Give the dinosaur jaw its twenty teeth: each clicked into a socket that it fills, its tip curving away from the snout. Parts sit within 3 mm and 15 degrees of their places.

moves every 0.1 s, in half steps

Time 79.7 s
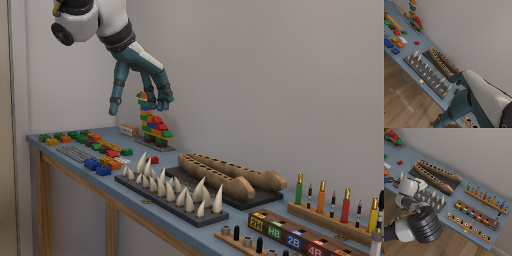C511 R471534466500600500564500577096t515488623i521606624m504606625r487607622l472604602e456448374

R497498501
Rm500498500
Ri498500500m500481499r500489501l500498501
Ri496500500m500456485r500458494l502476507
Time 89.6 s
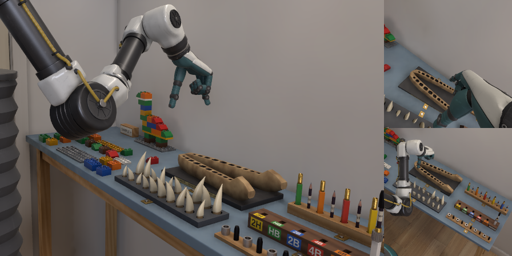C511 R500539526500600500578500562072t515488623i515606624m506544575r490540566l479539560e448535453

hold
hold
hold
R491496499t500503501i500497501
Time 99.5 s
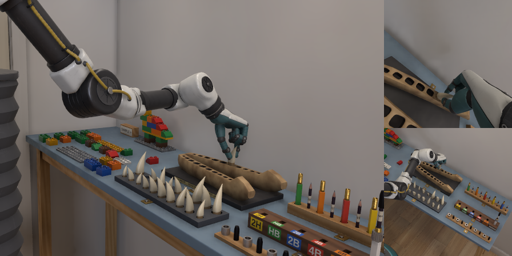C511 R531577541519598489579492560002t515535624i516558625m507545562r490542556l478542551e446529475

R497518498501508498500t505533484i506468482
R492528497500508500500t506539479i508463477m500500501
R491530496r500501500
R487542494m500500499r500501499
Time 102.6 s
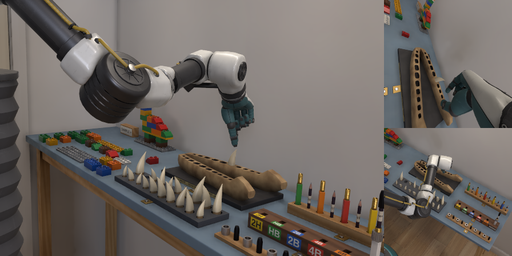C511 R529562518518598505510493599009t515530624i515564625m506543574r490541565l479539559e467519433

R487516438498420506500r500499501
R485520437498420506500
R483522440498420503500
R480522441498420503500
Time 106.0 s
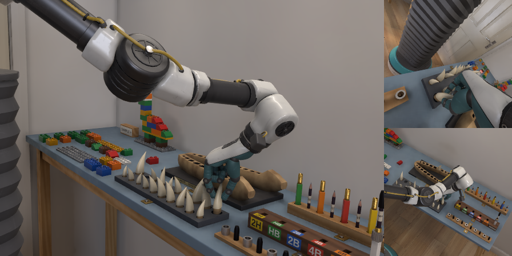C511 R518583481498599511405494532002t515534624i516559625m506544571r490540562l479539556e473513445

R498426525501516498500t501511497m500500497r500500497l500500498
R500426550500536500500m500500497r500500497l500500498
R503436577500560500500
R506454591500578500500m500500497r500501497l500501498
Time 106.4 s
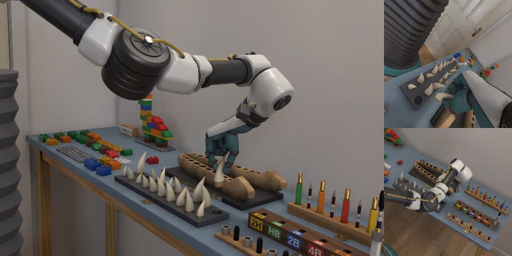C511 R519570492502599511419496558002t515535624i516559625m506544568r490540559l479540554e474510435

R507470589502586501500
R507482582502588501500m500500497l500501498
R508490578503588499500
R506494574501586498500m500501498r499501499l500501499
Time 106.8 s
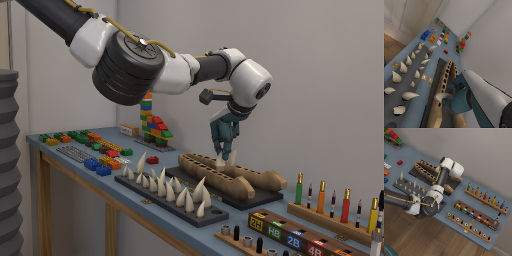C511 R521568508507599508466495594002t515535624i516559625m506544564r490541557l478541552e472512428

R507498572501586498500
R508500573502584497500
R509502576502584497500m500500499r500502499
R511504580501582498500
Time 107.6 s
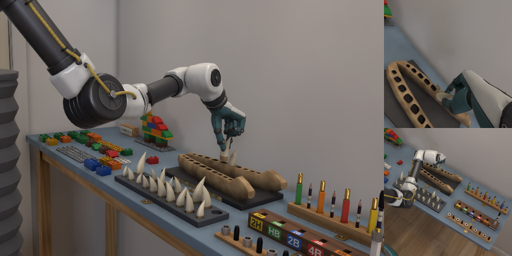C511 R526570540511599499564494577002t515535624i516559625m506545563r490543556l478542551e451531461

R503508563497524498500
R501506534
R499506512
R496506502
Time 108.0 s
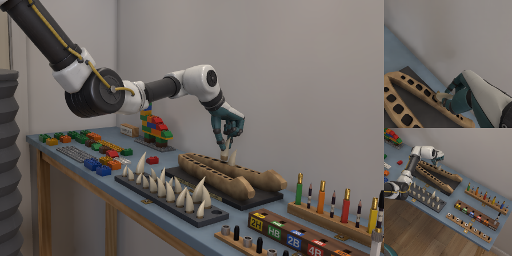C511 R526572546511599497569495572002t515535624i516559625m506545563r490543556l478542551e448529473

hold
hold
hold
R496496499502502497500
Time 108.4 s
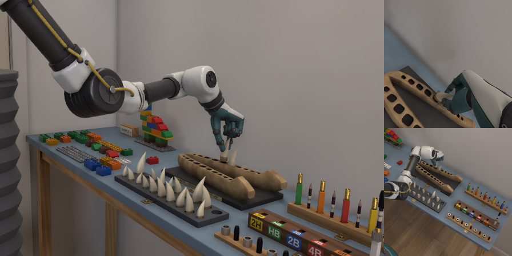C511 R526573547511599497569494572002t515535624i516559625m506545563r490543556l478542551e448529474

R495498497
R495502497
R497504498501500498500
R497506501
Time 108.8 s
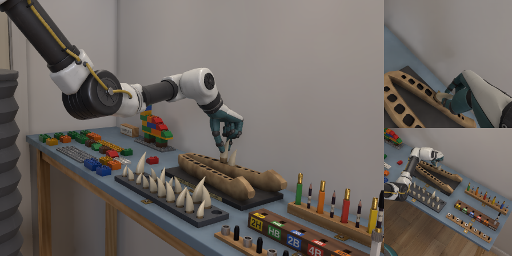C511 R526574546513599498569492572002t515535624i516559625m506545563r490543556l478542551e447530473

R496508499
R497504498
R497500498
R498496499
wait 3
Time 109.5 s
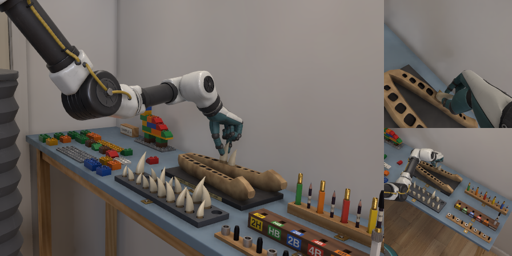C511 R526575546513599498569492572002t515535624i516559625m506545563r490543556l478542551e447530473

R496508499500508500500t502514495i502487495r500500501
R494520498500516500500t504526489i505475489m500500502r500499501l500500501
R492528497500514500500t506537480i508464479m500500501
R489532495t506537480
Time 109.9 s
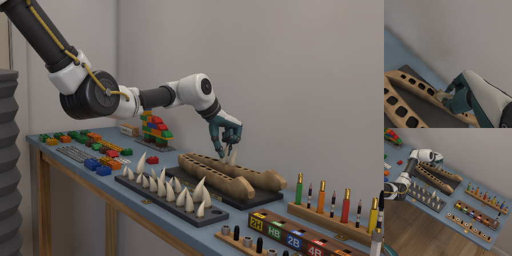C511 R526577546513599498574492566001t514536623i516559625m506545564r490542557l478542552e445530474

R488542492t507537480i508463478m500500499r500501499l501500499
R488550489t506536480
R487550491
R488546492
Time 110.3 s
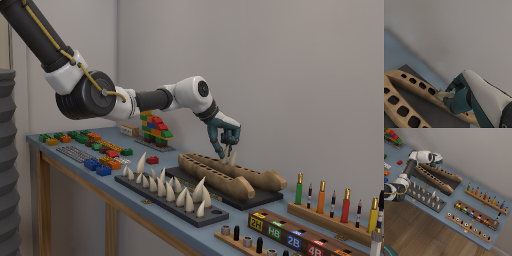C511 R525578546516599499574489566000t513539622i515561625m507545563r490543556l478542551e445531474

R493530496494500506500
R498510499
R502498501
R502488501
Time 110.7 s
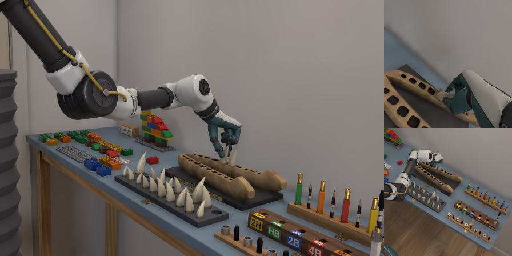C511 R526578546514599497575491566000t514538623i516560625m507545563r490543556l479542551e445531474

R501488503
R499488502
Rt506537479i508463479
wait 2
Rt503520492i504480492
R499488502t501500500i501500500
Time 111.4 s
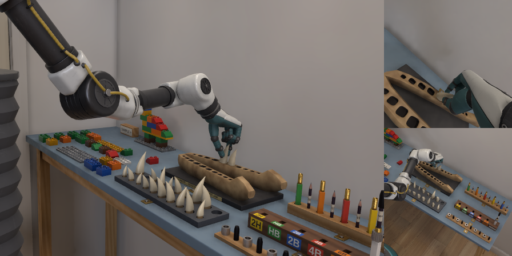C511 R526577546513599496575493566000t515537623i517559625m507545563r490543556l479542551e445530474

R497486501t500498500i499502500
R496484502t499497500i498504500
R491480503500498500500t499499499
R482478505499494502500i500501500
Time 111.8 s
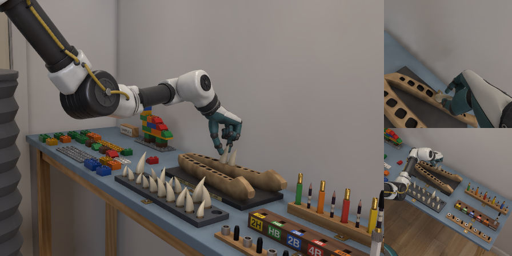C511 R526575547514599497574492566006t515533623i516563625m507545563r490543556l479542551e446530474

R460476502497476501500t500497500i499500500m500499503r500499502l500498502
R440476493498458499500m500499507r500500504l501497503
R430482479497438498500t501497501m500500505r500499504l500498505
R431488470497426498500i500501500m500500503r500498506
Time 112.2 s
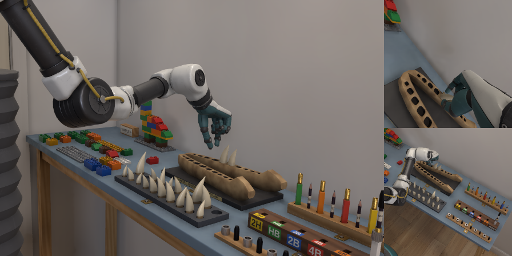C511 R516571546515599499555493583008t515531624i515563625m507543568r490542560l479539554e444534466

R439494466498420496500m500500502
R446498466499420497500r500500503l501500502
R452500467499420497500m500500502r500500502
R455502467498420499500m500500502r500500502l500500502
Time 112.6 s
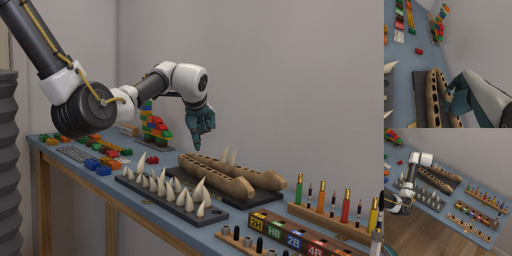C511 R505570540517598506504493600010t515530624i515564625m507543570r490541564l479539557e449534452

R455504467499422497500m500500502l500500502
R455506467499422497500m500500502
R456508465499424497500m499500502
R457512464501426498500m499500502
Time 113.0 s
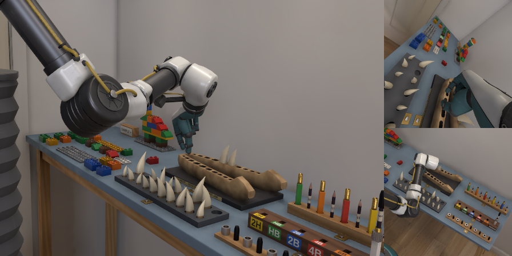C511 R497572534514598513453495588009t515530624i515564625m507543573r490541566l479539559e455531445

R454518461501426498500
R449524461501430498500
R448532462501442498500
R452536467500458500500
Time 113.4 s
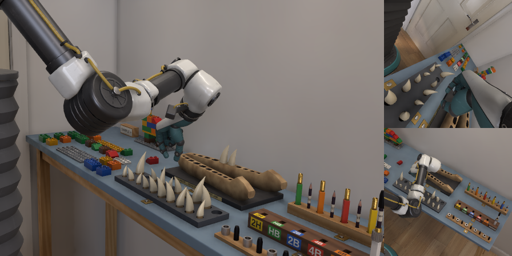C511 R487577526509598520418495557009t515530624i515565625m506543574r490541566l479539559e456530444

R467532478500478500500
R483520489500492500500
R495510497
hold
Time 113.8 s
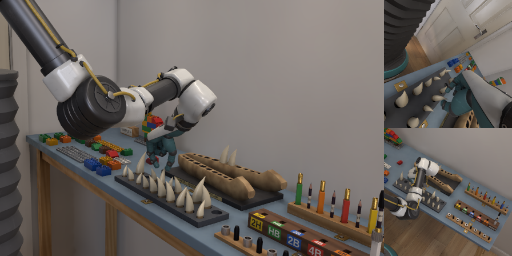C511 R483582523506598521413495548009t515530624i515565625m506543574r490541566l479539559e454532443

hold
hold
hold
R497506501500498500500
R497518501499496502500
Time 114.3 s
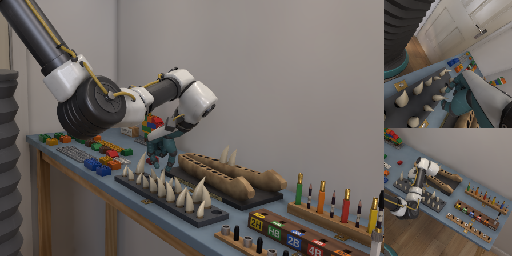C511 R483583524506598521413495548009t515530624i515565625m506543574r490541566l479539559e453532443

R497528501
R497528501500498500500t500504500i500495500
R497520501
R498510499t500504500i500495500
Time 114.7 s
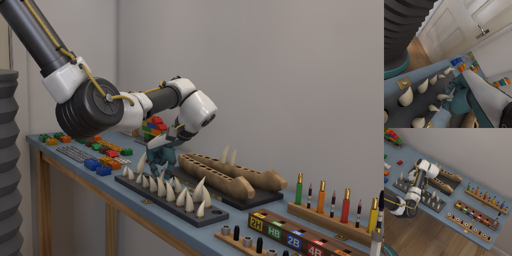C511 R483588524505598521412495547005t515532624i515561626m506543574r490541566l479539559e452533446

Rt500504500i501495500
Ri501495500
Rt500499500i500499500
Rt500504499i500495498m500500499
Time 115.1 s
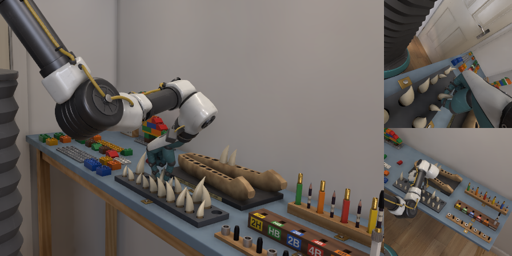C511 R483589524505598521412495547002t515534625i516558626m506543574r490541566l479539559e452533446

Rt501508497i501492496m501500497r500500497l501500497
R500488500t501509497i501492497
R497468501t501509497m500500497r500500497
R503448507500512500500m500500497r500500497l501500497
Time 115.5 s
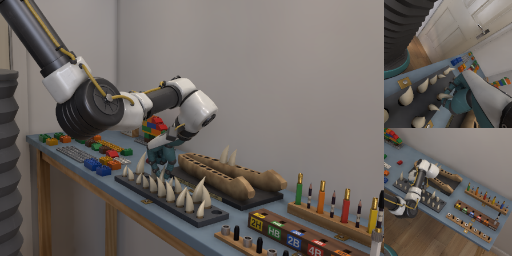C511 R483587524505598521412495547001t515535624i516557625m507543571r490541563l479539557e452532445

R512434515500534500500t501508498m500500497
R520438528500556500500m500500497r500500497
R522452535500574500500m500500497r499500497l500500498
R522468539500586500500
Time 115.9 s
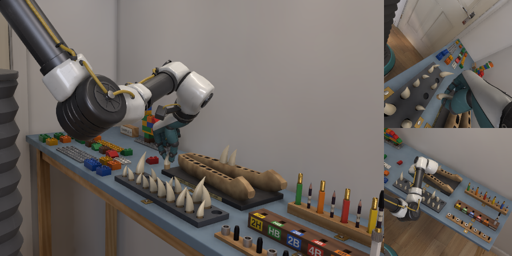C511 R487576528512598517432495574001t515535624i516557625m507544567r490540559l480539554e454531440

R519480540500588500500m500500497r500501497l500501498
R516486540501588498500
R516490540501586498500
R516492540501586498500i501492498m500501498r499501499l500501499
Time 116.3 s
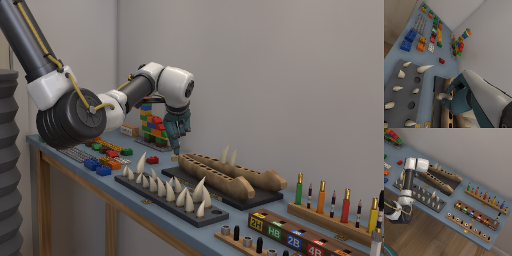C511 R491573535519598508486495599001t515535624i516557625m507544564r491541557l479540552e443538444

R516494540501584498500
R515498542498584499500
R517498543498584499500r500502499l500501500
R518500548498582499500
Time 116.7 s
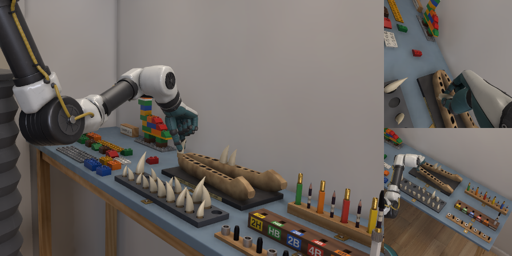C511 R495572543520598496542495591001t515535624i516557626m507545563r490542556l478541551e430542461

R521502555499578497500
R518502556498562496500
R512504547497540498500
R506506531498520499500
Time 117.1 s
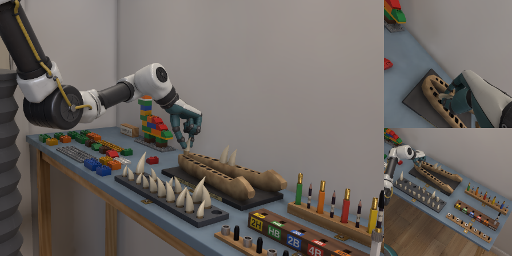C511 R499573553517598488576495565001t515535624i516557626m507545563r490543556l478542551e426537479

R501508513
R499504502
hold
hold
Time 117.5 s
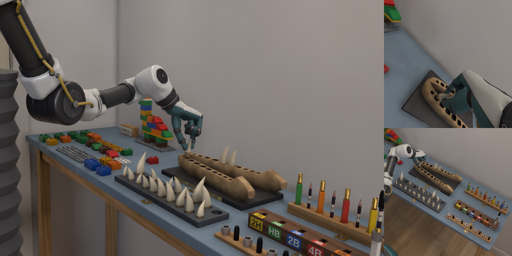C511 R500575555517598487578495563001t515535624i516557626m507545563r490543556l478542551e426536481

hold
R497500498502502497500
R495500497503502495500
R495504497503502495500
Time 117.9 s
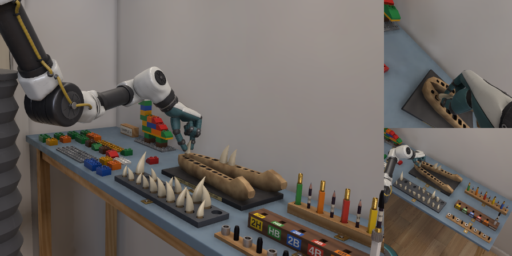C511 R500576554519597488578492562001t515535624i516557626m507545563r490543556l478542551e425536480

R498502499
R498508499
R498510499
hold
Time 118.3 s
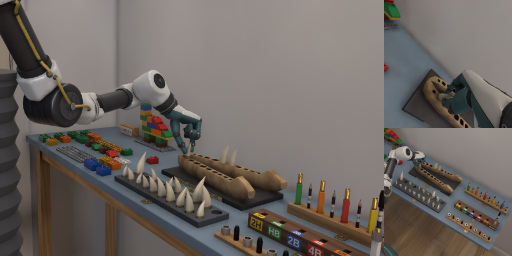C511 R500578554520597489578491561001t515535624i516557626m507545563r490543556l478542551e425536480

hold
hold
R496508499500506500500t501512496i502488495m500500501r500499501
R494520498500510500500t503524490i505476489m500500502r500499502l500499501
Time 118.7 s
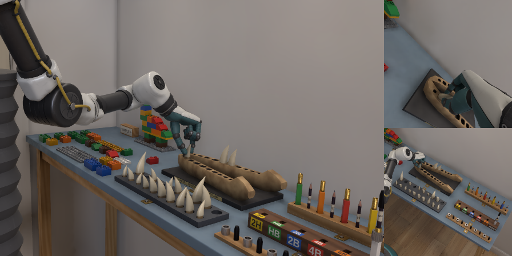C511 R500579554519597488580491559001t515535624i516557625m507545563r490543556l478542551e425536480

R492528497t505536481i508465479
R491532496t506538479i508463477m499500500r499500500
R488544492t506537480m500500499r500501499l500501500
R487550491
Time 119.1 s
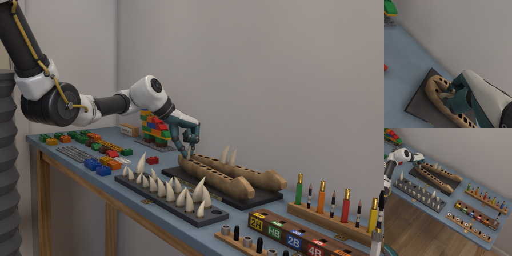C511 R499581554521597490581488558000t514538622i516558625m506545564r490543557l478541552e424536480

R487552491m500500499l501501499
R488548492r500500499
R493530496
R501510498
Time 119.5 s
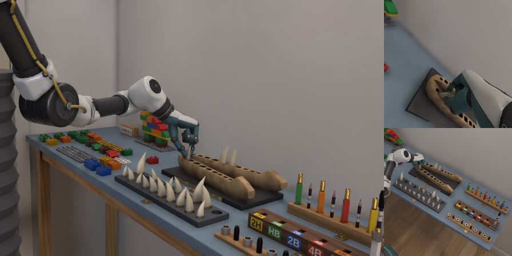C511 R499581554521597489581489558000t513540622i516560626m506545563r490543556l478542551e424537480

R503498499
R503488502
R502488501
hold
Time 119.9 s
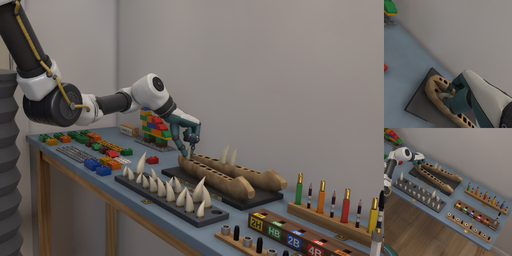C511 R499580554519597488581492558000t515538623i516558625m506545563r490543556l478542551e424536480

hold
R499488502t504528487i506470485
Rt501510496i502489496
R499486502t500499500i500501500
R497484501t500498500i500504500
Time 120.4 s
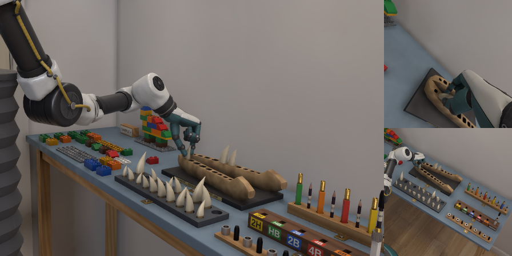C511 R500579554519597488581491558002t515535624i516558625m506545563r490543556l478542551e424536481

R492474502500498500500t500496500i499505500
R481470504500492500500t500496500i499505500m500500502r500498503l500498504
R459468504500470500500m500499507r500497504l500499503
R437472501501446503500t500499501i499500500m500499505r500498506l501498506
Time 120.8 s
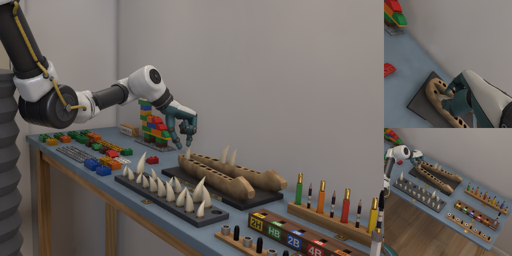C511 R495574555520597490573491568008t514531624i515564625m506544567r490540559l478541554e422537480

R429480491501428506500i500499500l500499503
R435488482501418506500m500499504r500500502l500500503
R442498478501414506500r500500502l500500502
R450502478501414506500r500500502l501499502
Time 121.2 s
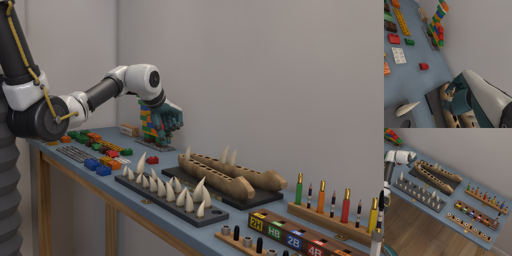C511 R482572552519598502526493596007t515531624i516563625m506542572r490540563l478540558e421542468

R454504479499416504500m500500502r500500502l500500501
R457504478499418504500m500501502r500500502l500500501
R456508475498418506500
R459508475498418506500
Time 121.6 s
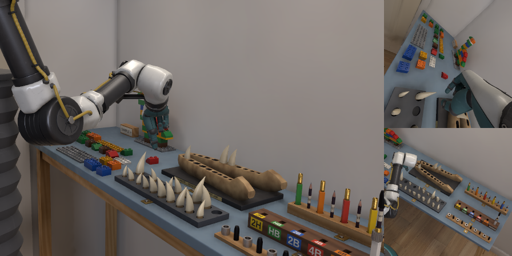C511 R474574548513599511471494595007t515531624i516563625m506543574r490540566l478539559e430542459

R459508475497420505500
R457510474497420505500
R454516471495422504500
R451518469495424504500
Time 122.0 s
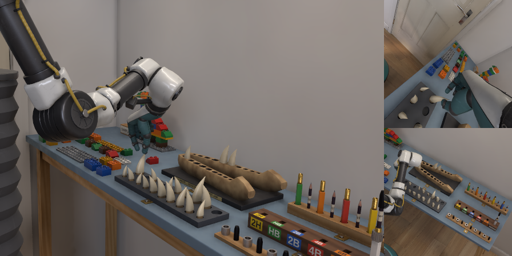C511 R465577543505599513425495566007t515531624i516563625m506543574r490540566l478539559e437539459

R448524467495434504500
R449528468496450502500
R461526476497470501500
R479520488
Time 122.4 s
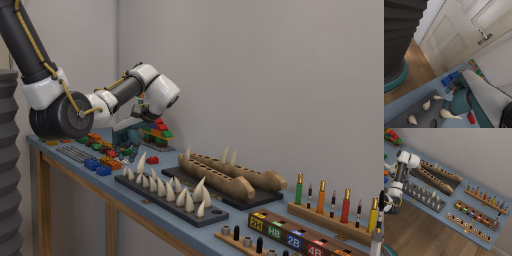C511 R456582538500599512409495541007t515531624i516563625m506543574r490540566l478539559e435540461

R493510496
hold
R498498499
hold
hold
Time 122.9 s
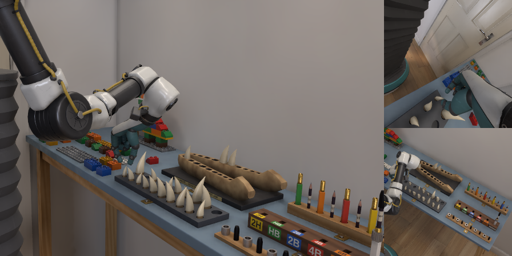C511 R456583538500599512409495541007t515531624i516563625m506543574r490540566l478539559e434540461

R497508501500504500500
R497520501500506500500
R497528498499506502500
R498526499t500505500i500495500
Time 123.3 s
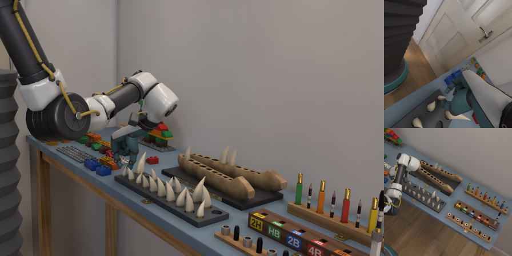C511 R456587538500599511411494544007t515531624i516563625m506543574r490540566l478539559e433540461

R498520499
R497510501t500505500i500495500
R497504501t501505500i501495500
Ri501495500
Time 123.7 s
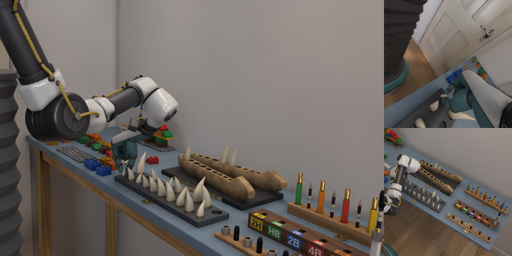C511 R456590538499599511411494544000t515537625i516557626m506543574r490540566l478539559e433540461

Rt500502499i500497499
Rt501505498i501494497m500500498r500500498l501500498
Rm500500497r500500497
Rt501508498i501493498m500500497l501500497
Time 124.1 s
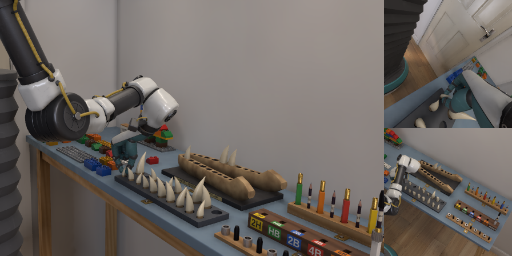C511 R456590538499599511411494544000t515537624i516556625m506543572r490540563l479539557e433540461

R498494499m500500497r500500497
R498478499t500507498m500500497r500500497l500500498
R500458500500504500500
R512438508501516498500m500500497r500501498l500501498
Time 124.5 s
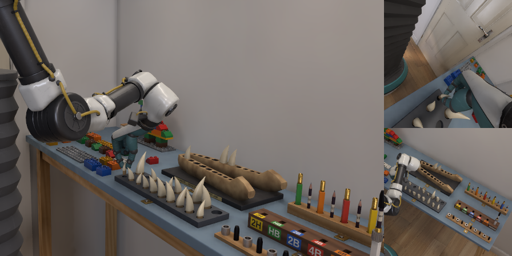C511 R456585538500599511412494546000t515537624i516556626m507544568r490540561l479539555e433540460

R524430514500532500500
R539438521500554500500
R548452525500574500500
R550468526500582500500
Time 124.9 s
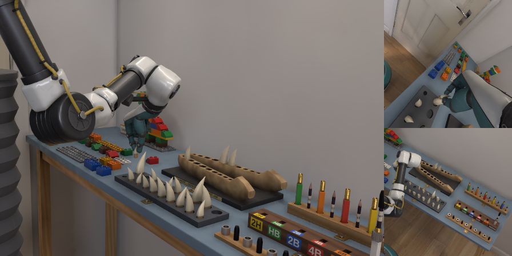C511 R465574542504599510437495577000t515537624i516556626m507544567r490541560l479540554e436540457

R546478524500582500500
R543486526501582498500
R541492525501582498500
R539496524501580498500
